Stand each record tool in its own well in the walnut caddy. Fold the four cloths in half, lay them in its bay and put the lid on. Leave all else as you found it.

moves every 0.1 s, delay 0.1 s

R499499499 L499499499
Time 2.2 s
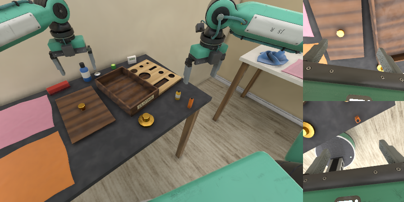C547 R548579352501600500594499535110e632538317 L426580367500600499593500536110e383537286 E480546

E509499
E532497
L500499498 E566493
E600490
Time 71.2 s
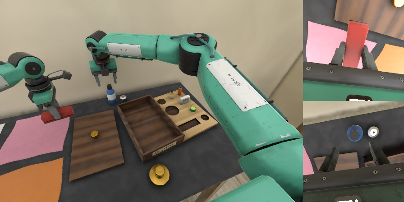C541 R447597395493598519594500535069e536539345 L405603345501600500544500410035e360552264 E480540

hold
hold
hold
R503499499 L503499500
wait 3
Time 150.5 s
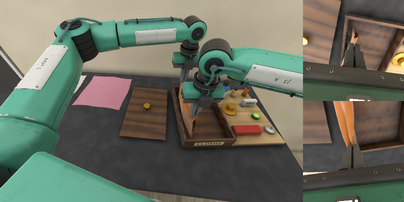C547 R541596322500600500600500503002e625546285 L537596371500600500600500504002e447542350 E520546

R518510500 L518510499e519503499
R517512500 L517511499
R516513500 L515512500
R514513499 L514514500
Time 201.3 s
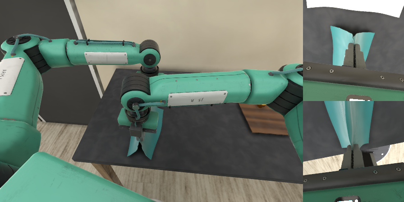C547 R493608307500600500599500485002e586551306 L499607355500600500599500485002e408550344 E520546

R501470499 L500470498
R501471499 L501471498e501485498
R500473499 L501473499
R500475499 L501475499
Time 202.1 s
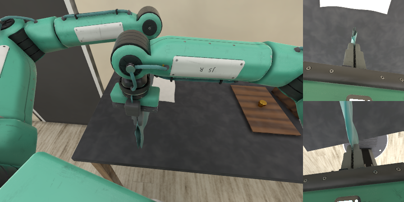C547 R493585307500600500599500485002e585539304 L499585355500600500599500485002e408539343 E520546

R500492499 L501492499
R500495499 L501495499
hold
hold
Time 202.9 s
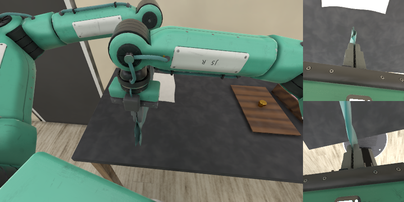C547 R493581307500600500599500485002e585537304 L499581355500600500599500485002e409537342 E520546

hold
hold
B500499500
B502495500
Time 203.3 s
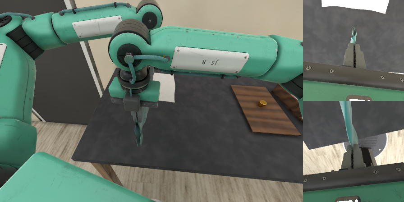C547 R493581307500600500599500485002e585537304 L499581355500600500599500485002e409537342 E520546

B505489500
B508481500
L503499499 B510474500
B513467500
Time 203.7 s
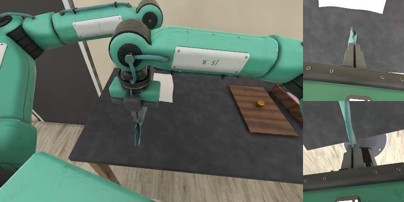C547 R494581307500600500599500485002e586537304 L500581355500600500599500485002e410537342 E520546

B516460501
B518454501
B520449500
B522445500
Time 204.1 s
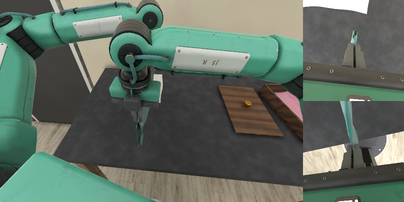C547 R494581307500600500599500485002e586537304 L500581355500600500599500485002e410537342 E520546

B524440500
B525436501
B526434500
B527432500
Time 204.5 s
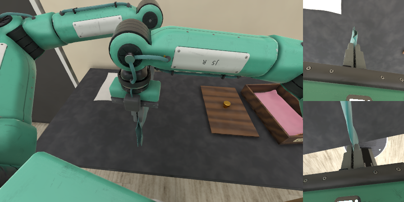C547 R493581307500600500599500485002e585537304 L499581355500600500599500485002e409537342 E520546

B528431500
B528430501
B527431501
B527432500
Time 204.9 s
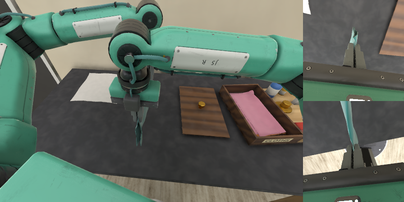C547 R493581307500600500599500485002e585537304 L499581355500600500599500485002e409537342 E520546

B526435500
B525438500
B523441501
B521445501
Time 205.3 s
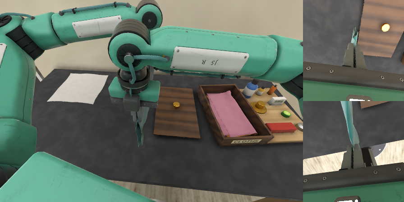C547 R493581307500600500599500485002e584537304 L499581355500600500599500485002e408537342 E520546

B520450500
B518456500
B515462500
B512468500
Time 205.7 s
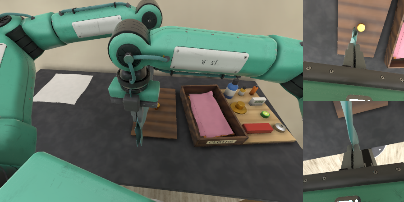C547 R493581307500600500599500485002e584537304 L499581355500600500599500485002e408537342 E520546

B510475500
B507482500
B504490500
hold
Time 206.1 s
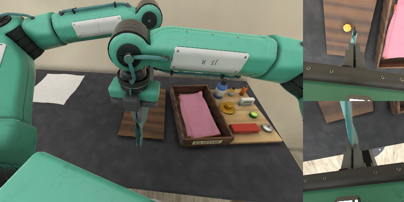C547 R493581307500600500599500485002e584537304 L499581355500600500599500485002e408537342 E520546

hold
hold
hold
hold
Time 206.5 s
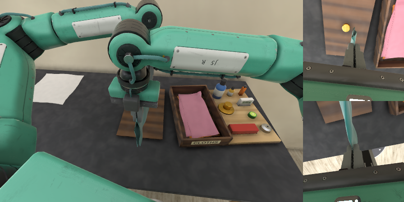C547 R493581307500600500599500485002e585537304 L499581355500600500599500485002e409537342 E520546

hold
hold
hold
hold
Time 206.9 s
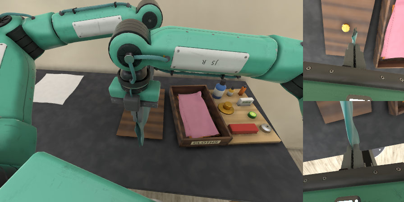C547 R493581307500600500599500485002e585537304 L499581355500600500599500485002e409537342 E520546

hold
hold
hold
hold
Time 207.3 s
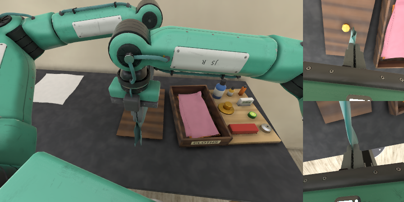C547 R493581307500600500599500485002e585537304 L499581355500600500599500485002e409537342 E520546

hold
R503499500 L503499500
R506499501 L505499501
R511499502 L509499502
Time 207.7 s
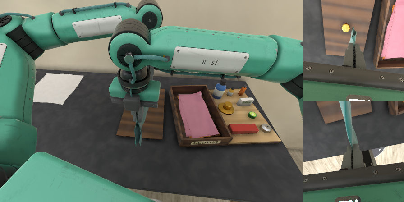C547 R493581307500600500599500485002e585537304 L499581355500600500599500485002e409537342 E520546

R516500504 L512499504
R522500507500499500500 L517499507500499500500
R526499509500498500500 L521499509500498500500
R531499511501497500500 L525499511500497500500
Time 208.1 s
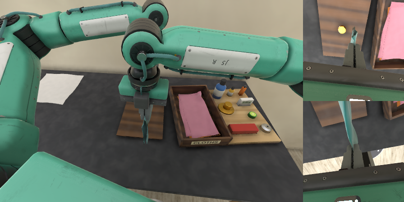C547 R500581309500600500599500485002e591538302 L504581357500600500599500485002e414537344 E520546

R535499512501496500500 L528499512501496500500
R537499512500496500500 L529499513501496500500
R536499512500496499500 L529499513501496499500
R533499511500496499500 L526499512500496499500
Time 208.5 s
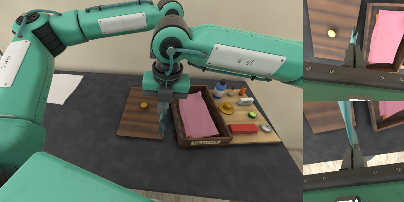C547 R513581314500600500600500490002e603540298 L515581363499600500600501490002e425537347 E520546

R529499510500496500500 L524499510500496500500e526497503
R526499509501497500500 L521499508501497500500
R524499508501497500500 L519498507501497500500
R521499507 L516498507
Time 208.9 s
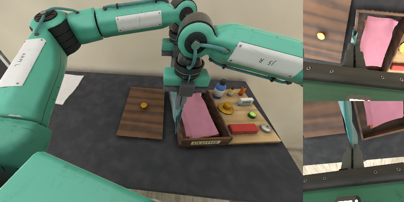C547 R526582319500600500600500496002e613543293 L525582368500600500600500496002e435536348 E520546

R517499506500498500500 L514499506500498499500
R513499505500498500500 L511499504500498499500
R510499503 L508499502500498500500
R507499501500499500500 L505499502
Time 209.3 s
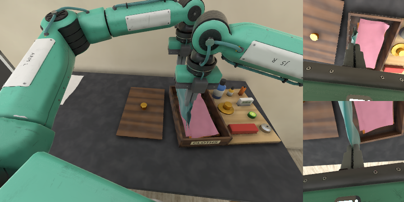C547 R533581322500600500600500499002e618544290 L531581371500600500600500499002e441536349 E520546

R505500500 L503500501
R502501500 L501501500
R500503500 L500503499
R499506499 L500506499
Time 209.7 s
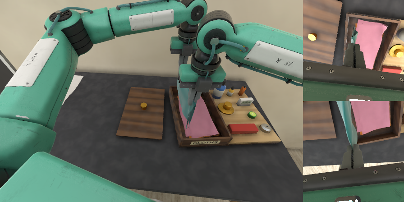C547 R535582323500600500600500500002e620544289 L532582371500600500600500500002e443536349 E520546

R499510498 L500510499
R500514499 L500513499
R500517499 L499516499
R500519499 L500518499
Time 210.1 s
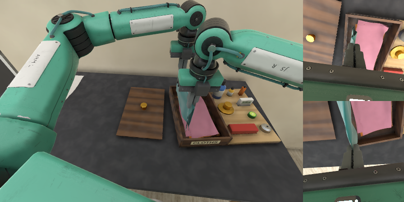C547 R535586323500600500600500500002e620547289 L532586372500600500600500500002e443538349 E520546

R501519499 L501519498
R504517499 L504517499e505507501
R508514499 L508515499
R513512500e511504492 L513512499
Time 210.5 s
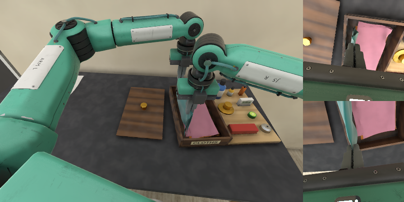C547 R536593323500600500600500500002e621552289 L533593371500600500600500500002e444542350 E520546

R516510500e512505491 L516510499
R517509500e513508490 L517510500
R517511500e512507490 L517510500
R516513500e512508490 L515513499
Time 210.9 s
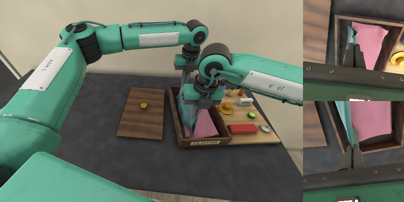C547 R542599323500600500600500500002e626554285 L539599372500600500600500500002e449544350 E520546

R514512500 L514512500
R513513499 L514513499
R514514500 L514513499
R514514500 L514514500
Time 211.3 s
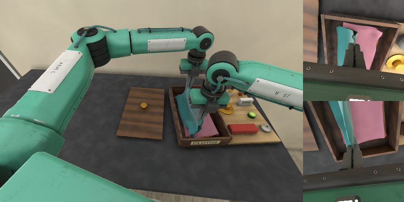C547 R548605323500600500600500500002e630557281 L545605372500600500600500500002e456547350 E520546

R514514500 L514514500
R514514500 L514513500
R514513500 L513513499
R513513500 L513514499
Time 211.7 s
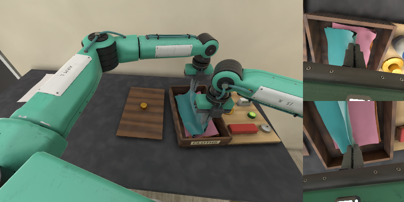C547 R554611324500600500600500500002e634561277 L551611372500600500600500500002e462551349 E520546

R513513500 L513513500
R512512500 L512511500
R511510500 L510510500
R509509500501500499500 L508509499
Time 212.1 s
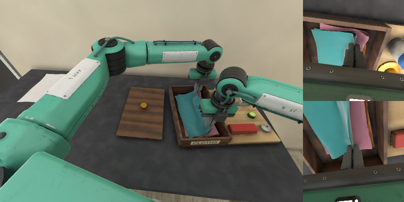C547 R560617324500600499600500500002e637564273 L557616373500600500600500500002e468554348 E520546

R507507500 L507507499
R505505499 L506505500
R504504500 L505504499
R503503500 L503503499
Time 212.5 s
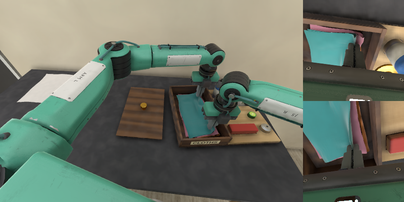C547 R564620324500600500600500500002e639565271 L561620373500600500600500500002e472557347 E520546

L501502500
R500500499
L499499499
Le501498500
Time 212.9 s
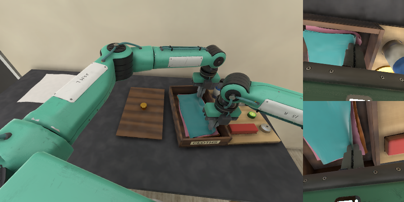C547 R565621324500600500600500500002e640566270 L562621373500600500600500500002e473557347 E520546

hold
hold
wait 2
R498499500 L498499500
hold
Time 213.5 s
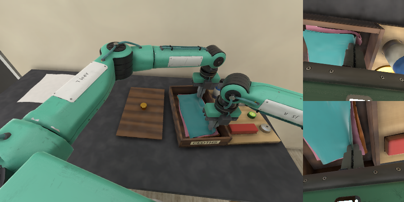C547 R565621324500600500600500500002e640566270 L562621373500600500600500500002e473557347 E520546

hold
hold
R499499499500500500516 L499499499500500500516
hold
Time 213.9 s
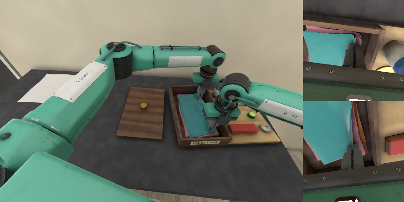C547 R564621324500600500600500500002e639566271 L561621373500600500600500500002e473557347 E520546

hold
hold
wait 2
R499497499 L499497499
R499494499 L499494499
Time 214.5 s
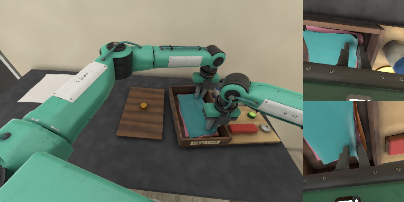C547 R564621324500600500600500500018e639566271 L561621373500600500600500500018e473557347 E520546

R499489499 L499489500
R499485499 L499485500
R499480499 L499480500
R499476499 L498475500
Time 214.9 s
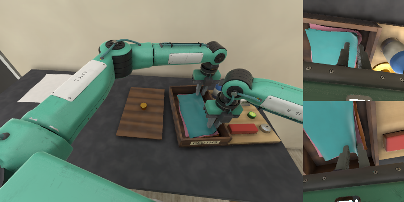C547 R564617324500600500600500500018e640564271 L561617373500600500600500500018e473555347 E520546

R498471499 L497471500
R496469500500500500503 L496469501500500500503e500485499
R488473504 L489473504e492485500
R478481509500501500505 L479481509500500500505e484490503
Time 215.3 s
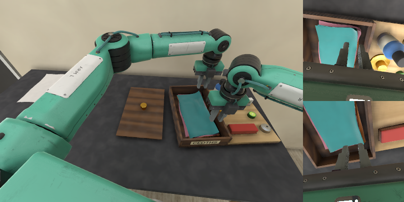C547 R563605324500600500600500500021e639559272 L560605374500600500600500500021e472549347 E520546

R467490514 L469490514500501500500e474496505
R461496516500501500504 L464495517500502500505
R458499517500502500500e466497531 L461499518500502500500
R458499517500502500505e467496528 L462499517500502500504
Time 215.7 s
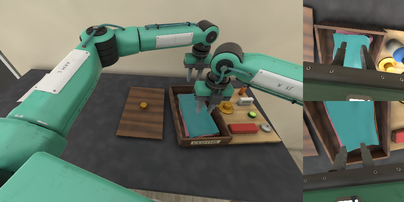C547 R550601330500600500600500498030e630555281 L548601380500600500600500498031e462546349 E520546

R458499517500502500500 L461499517
R459500516500502500505 L461499517500501500505
R460499517 L462498518500502500500
R460499517501501500504 L463499517500502500504
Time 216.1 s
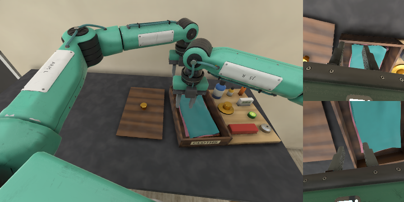C547 R533601338500600499600500495040e615554293 L532601387500600500600500496040e449547350 E520546

R461499516501502501500 L465499516500502500500e475500499
R463499514500502501503 L466499515500502500504
R467499513 L469499514
R470499512501501500503 L472499512500501501500
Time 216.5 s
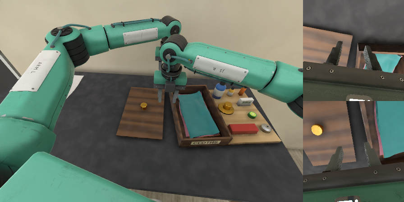C547 R517601345500600499600500493047e600554301 L517601394501600500600499493048e437547350 E520546

R474499511501501500500 L476499511
R477499509 L479498509501501500504
R480499508 L481499508
R483499506500501500503 L484499507
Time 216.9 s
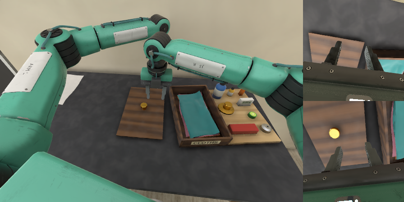C547 R506601350500600500600500492050e588553305 L507601399501600500600500491052e430548349 E520546

R487499505 L488499505500501501500e497497499
R490499503 L491499503e499499500
R493499502501500501500 L494498502e500499500
R496499501 L496499501e500501500
